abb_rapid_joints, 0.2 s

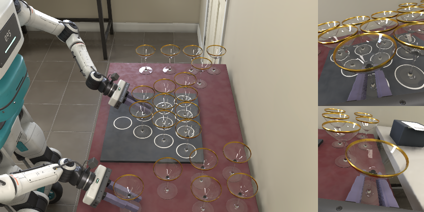R joints 42 55 -88 100 -22 -55 -71, 567 -328 37, 87 -15 -47, -17 -99 0, 28. L joints 39 38 -79 97 -19 -49 -93, 591 136 49, 87 -15 -47, -17 -99 0, 19. Torso joints 377. Base. Camera 655 -996 1041, -1 76 -65, 100 2 0
T_ROB_R: MoveAbsJ [42.3,55.2,-87.8,99.6,-21.8,-55.3,-71.0], vmax, fine, tool0;
T_ROB_R: g_MoveTo 28.4;
T_ROB_L: MoveAbsJ [39.2,38.0,-79.0,96.9,-18.5,-48.6,-93.5], vmax, fine, tool0;
T_ROB_L: g_MoveTo 18.5;
Set_torso [376.9];
Set_base [0.0,0.0,0.0];

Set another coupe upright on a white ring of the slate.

T_ROB_R: g_MoveTo 0.0;
T_ROB_L: MoveAbsJ [39.2,38.0,-79.0,96.9,-18.6,-48.7,-93.5], vmax, fine, tool0;
T_ROB_L: g_MoveTo 40.0;
